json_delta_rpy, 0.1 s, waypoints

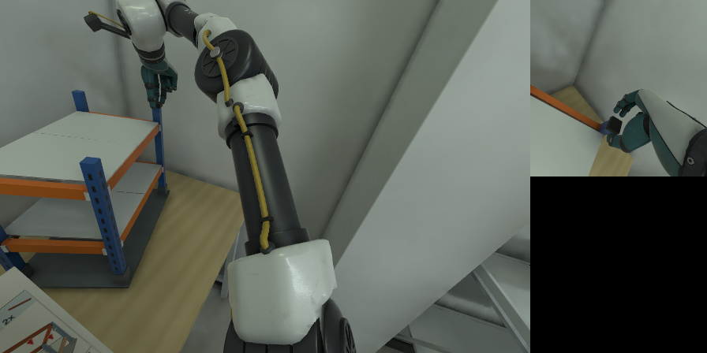R 543 -651 350, 1 0 -100, 33 -94 0, 41, tips 15 18 125, 24 75 126, 6 74 125, -9 39 62, -21 38 57. Base. Head -76 29. Camera 114 -94 555, 10 -84 -53, -95 -24 20

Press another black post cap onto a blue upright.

{"arm": {"position": {"x": 0.2, "y": -0.1, "z": 15.0}, "rotation": {"roll": -0.3, "pitch": -0.9, "yaw": -0.1}, "thumb": {"thumb_x": 0.0, "thumb_y": 0.2, "thumb_z": 0.0}, "index": {"index_x": 0.0, "index_y": 0.1, "index_z": 0.0}, "middle": {"middle_x": 0.0, "middle_y": 0.8, "middle_z": 0.2}, "ring": {"ring_x": 0.0, "ring_y": 0.0, "ring_z": 2.0}, "little": {"little_x": 0.1, "little_y": 0.0, "little_z": 1.2}}, "base": {"forward": 0.0, "left": -0.3, "turn_left": 0.0}, "head": {"pan": 0.6, "tilt": 0.5}}
